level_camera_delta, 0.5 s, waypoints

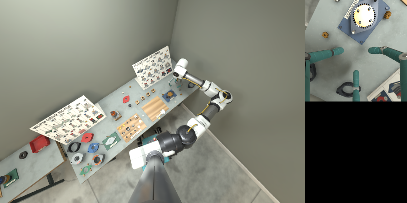R 223 920 540, 1 100 0, -70 0 71, 65, tips 0 -39 200, 33 19 199, -33 19 200. Base. Camera 1012, 0 93 36, 100 0 0

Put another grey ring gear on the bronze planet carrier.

R563530622503488497514t500494500i506503500m495503500 B500500500
